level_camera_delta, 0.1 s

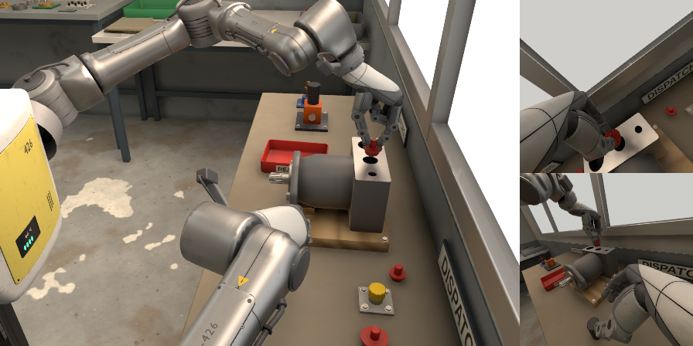R 6 476 586, -21 71 67, 95 0 30, 43, tips 14 21 134, 24 80 135, 6 81 135, -11 81 131. L 213 402 762, 0 100 0, -99 0 14, 1, tips 17 -38 134, 17 -62 135, 7 -49 68, -11 -47 60. Base. Camera 595, -1 53 85, 100 1 0

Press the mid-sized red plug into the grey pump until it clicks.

R500500500t500499500i500501500m500500500r500500500 L499502500500500500499t500483494i503517493m500500500r500500500 B500500500
